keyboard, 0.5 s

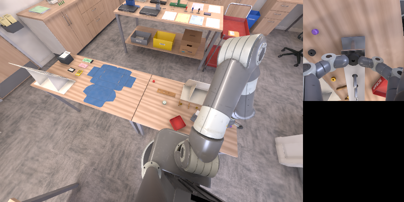R 514 807 229, 0 100 0, -71 0 -70, 18, tips 0 -22 157, 30 111 168, 0 19 158, -30 112 168. Base. Camera 1722, 0 88 48, 100 0 0

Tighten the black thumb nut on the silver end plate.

> w1 e25 z5 thumb 0 -14 4 index 0 5 -3 middle 0 18 8 ring 0 3 -2
